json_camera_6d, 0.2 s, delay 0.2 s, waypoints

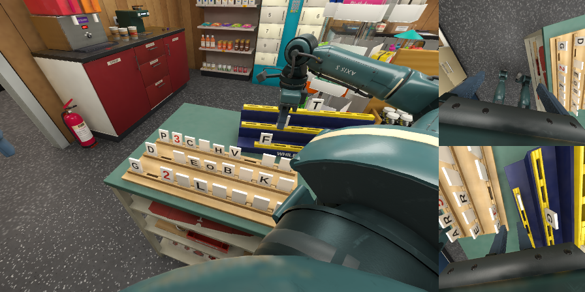R 197 -74 551, 1 75 67, 26 -64 72, 22. L -363 29 225, 0 75 66, 73 -45 51, 110. Base. Head -43 41. Camera 477, 0 -75 -66
{"right": {"position": [0.197, -0.074, 0.551], "rotation": [-0.965, -0.171, 0.201, 0.264, -0.643, 0.719], "gripper": 0.022}, "left": {"position": [-0.363, 0.029, 0.225], "rotation": [-0.681, -0.485, 0.549, 0.732, -0.450, 0.511], "gripper": 0.110}, "base": [0.000, 0.000, 0.000], "head": [-0.750, 0.722]}

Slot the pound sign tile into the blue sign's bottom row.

{"right": {"position": [0.169, -0.012, 0.537], "rotation": [-0.962, -0.177, 0.207, 0.273, -0.635, 0.723], "gripper": 0.022}, "left": {"position": [-0.363, 0.029, 0.225], "rotation": [-0.681, -0.485, 0.548, 0.732, -0.451, 0.511], "gripper": 0.110}, "base": [0.000, 0.000, 0.000], "head": [-0.745, 0.721]}
